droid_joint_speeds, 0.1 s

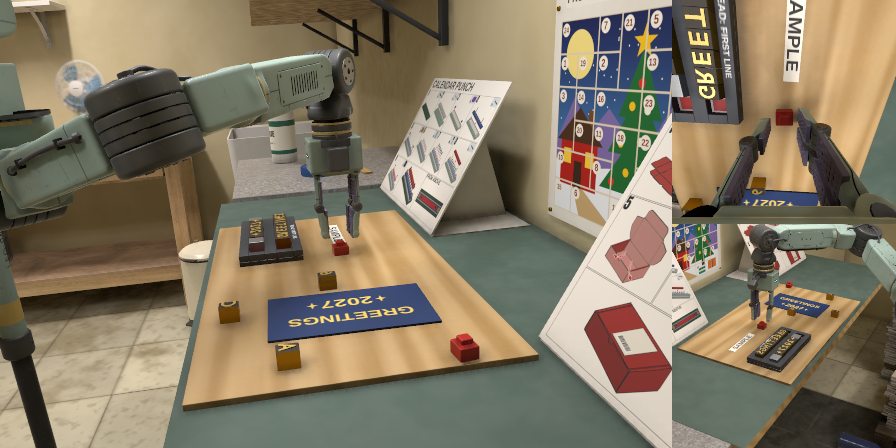R joints 51 104 -82 106 -74 94 -36, 695 33 918, 0 0 -100, 100 5 0, 34. Torso joints 618. Camera 584 -831 1177, 12 95 -28, 99 -14 -7

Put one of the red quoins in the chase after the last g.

[0.00, -0.08, -0.11, 0.05, -0.11, -0.09, 0.02, 0.72, -0.001]
